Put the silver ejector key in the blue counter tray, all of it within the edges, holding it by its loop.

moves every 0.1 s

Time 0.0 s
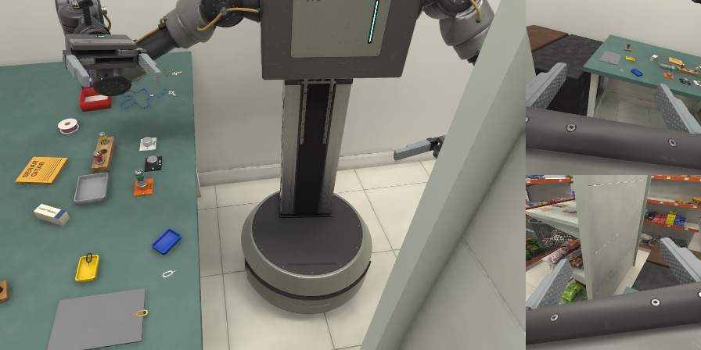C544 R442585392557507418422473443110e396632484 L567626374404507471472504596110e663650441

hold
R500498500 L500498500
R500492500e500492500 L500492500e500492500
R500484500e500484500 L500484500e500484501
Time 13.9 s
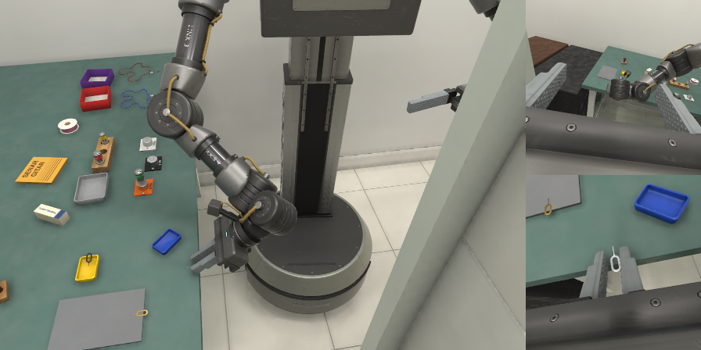C544 R461681364423563490487500599016e453623419 L567599375404507471472504596110e663622441

hold
hold
R505505500500499498497
hold
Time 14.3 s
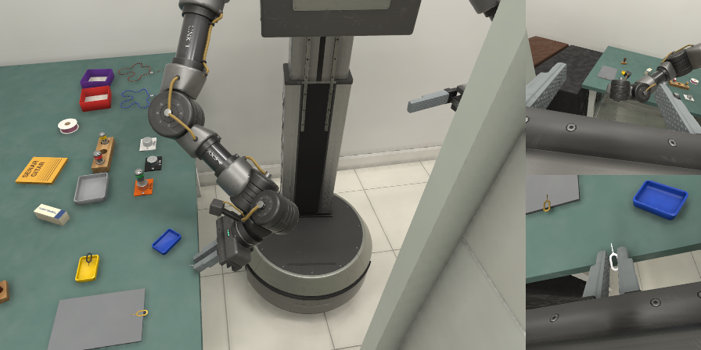C544 R462682365424564489486500599012e453624419 L567599375405507471471504596110e663622441

hold
R500500500
hold
hold
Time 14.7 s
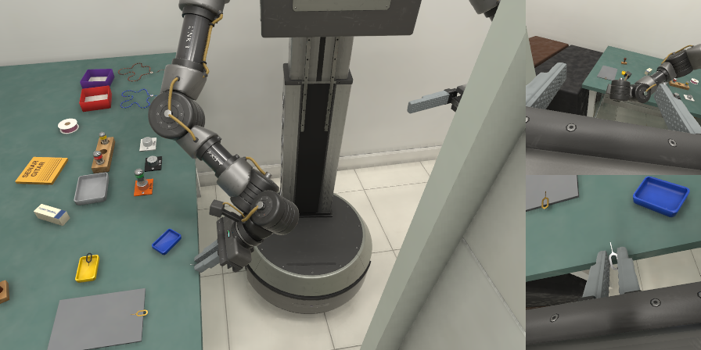C544 R463683365424564489486500599012e453624420 L567599374404507471472504596110e663622441

hold
R497495499
R494489499501499500500
R492487500502495498500
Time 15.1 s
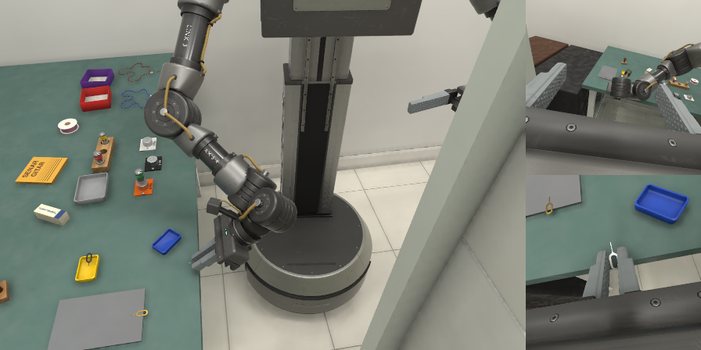C544 R461680364425565489485500599012e451623419 L567599374404507471472504596110e663622441

R491489502503491495500
R489491505504488493500
R487491508505485492500
R486493511506484491500
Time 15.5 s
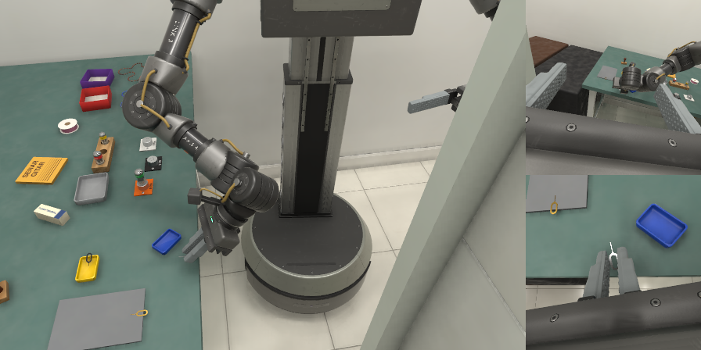C544 R457676366433572481470497595012e439622425 L567599374404507471472504596110e663622441

R486495512506484491500
R487496512506484491500
R487497513506483492500
R487499513505483492500
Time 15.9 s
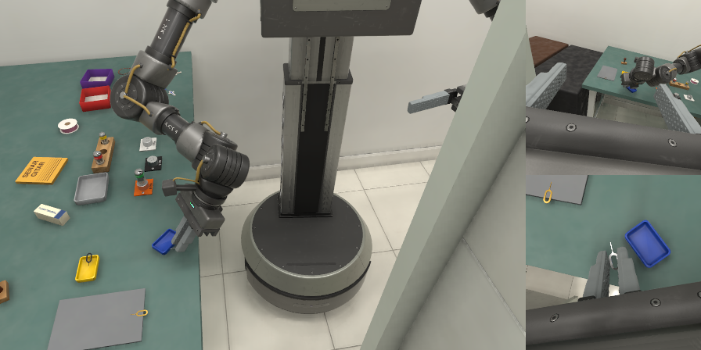C544 R451674372450582473445494583012e429625438 L567599374404507471472504596110e663622441

R487500513505484492500
R488501513505484491500
R489502513505484491500
R488504513505484492500
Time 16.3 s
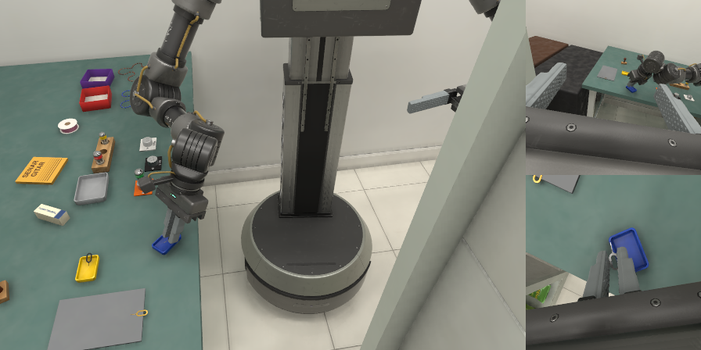C544 R446675377469590470427498568012e432635457 L567599374404507471472504596110e663622441

R489506512505484493500
R492508508504487495500e548525526
R496508505503492497500e541518517
R499505502
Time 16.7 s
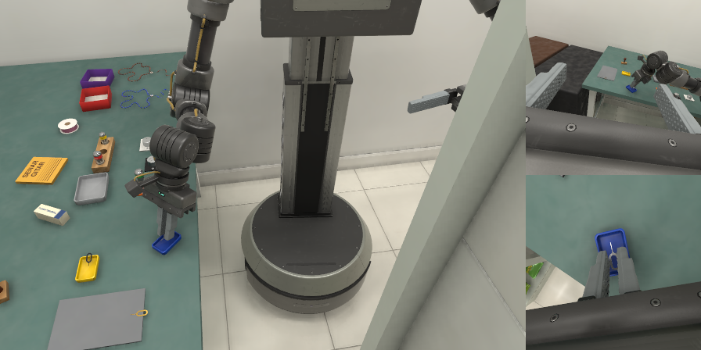C544 R443677381480593470417500556012e450646469 L567599374404507471472504596110e663622441

hold
R500501499500500500500
hold
hold
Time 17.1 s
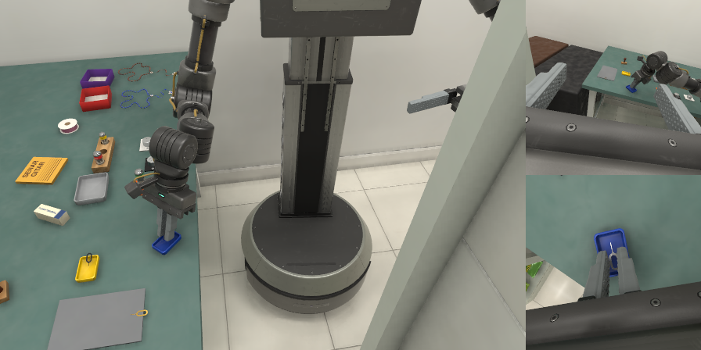C544 R443678381480593470417500556012e452646469 L567599374404507471472504596110e663622441

R500499500
R500501500
R501503500
R501506500
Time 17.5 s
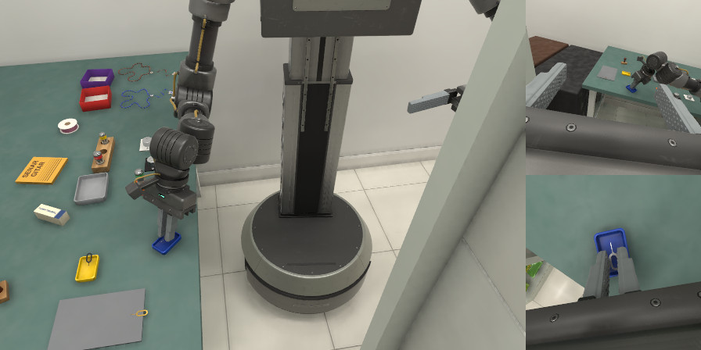C544 R444678380480593470417500556012e452646469 L567599374404507471472504596110e663622441

R501506500
R501506500e509503505
R501505501
R500504501
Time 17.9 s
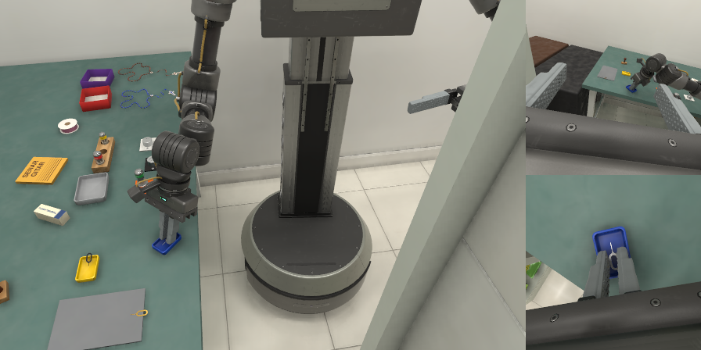C544 R444681381480593471417500556012e455647471 L567599374404507471472504596110e663622441

hold
hold
hold
R500500500500500500503
hold
